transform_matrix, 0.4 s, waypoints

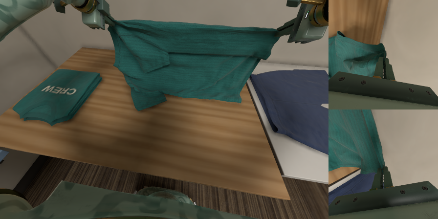R 693 -323 286, 79 0 -62, 62 -1 79, 4. L 697 302 288, 78 -1 -62, 62 0 78, 4. Base. Head 9 54. Camera 190 11 445, 58 9 -81, 15 -99 0
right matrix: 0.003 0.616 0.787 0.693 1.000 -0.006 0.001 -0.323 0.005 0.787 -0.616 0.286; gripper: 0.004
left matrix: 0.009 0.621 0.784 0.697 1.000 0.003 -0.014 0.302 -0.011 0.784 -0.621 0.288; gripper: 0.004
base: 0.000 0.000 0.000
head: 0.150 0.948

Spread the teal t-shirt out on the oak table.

right matrix: 0.008 0.617 0.787 0.674 1.000 0.000 -0.010 -0.324 -0.006 0.787 -0.617 0.274; gripper: 0.000
left matrix: 0.010 0.624 0.782 0.678 1.000 -0.006 -0.009 0.302 -0.001 0.782 -0.624 0.275; gripper: 0.002
